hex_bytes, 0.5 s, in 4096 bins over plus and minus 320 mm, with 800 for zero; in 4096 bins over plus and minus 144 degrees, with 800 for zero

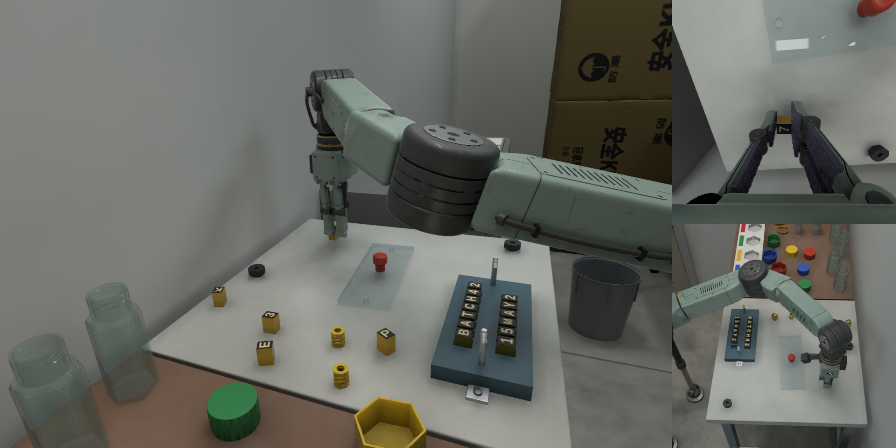R -10 288 746, 0 100 -1, -46 -1 -89, 18. Base. Camera 332, -2 36 93, 100 5 0

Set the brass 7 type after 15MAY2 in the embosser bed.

B0E90563E8068015FEE21800800800
